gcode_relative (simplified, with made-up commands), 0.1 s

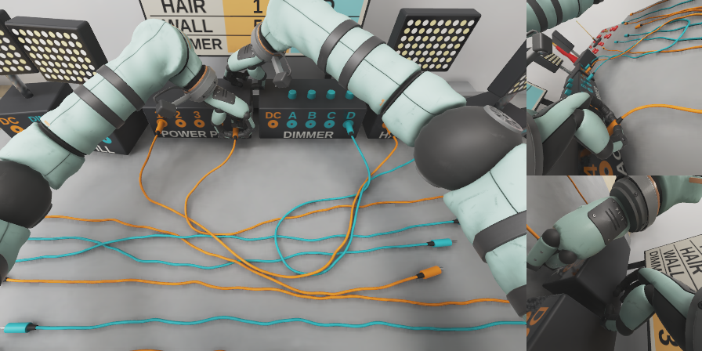R 734 34 884, 33 -9 -94, 27 96 1, 8, tips 14 24 91, 15 54 92, 6 37 63. L 627 55 836, 1 0 -100, -3 100 0, 1, tips 16 -29 89, 16 -47 91, 6 -38 53. Base. Head 0 34. Camera 243 1 1203, 61 0 -79, 0 -100 0

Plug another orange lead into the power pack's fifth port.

T1 G91 G1 X0.0 Y0.0 Z0.0 A0.0 B0.0 C0.0 S10.3
T2 G91 G1 X2.3 Y0.4 Z0.2 A0.0 B0.0 C-0.7 S0.0
